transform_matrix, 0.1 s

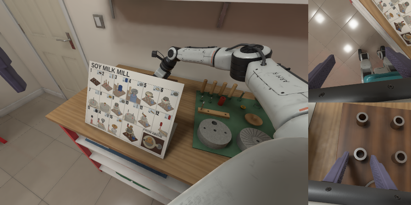R 694 -334 51, 43 30 -85, 57 -82 0, 54. L 416 145 373, 0 0 -100, 0 -100 0, 128. Base. Head -30 43. Camera 142 -41 494, 63 -37 -68, -50 -87 0
right matrix: 0.698 0.573 0.429 0.694 0.487 -0.819 0.303 -0.334 0.525 -0.003 -0.851 0.051; gripper: 0.054
left matrix: 1.000 0.000 0.001 0.416 0.000 -1.000 0.001 0.145 0.001 -0.001 -1.000 0.373; gripper: 0.128
base: 0.000 0.000 0.000
head: -0.525 0.752

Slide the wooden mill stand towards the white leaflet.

right matrix: 0.698 0.572 0.431 0.702 0.486 -0.820 0.302 -0.329 0.526 -0.002 -0.850 0.048
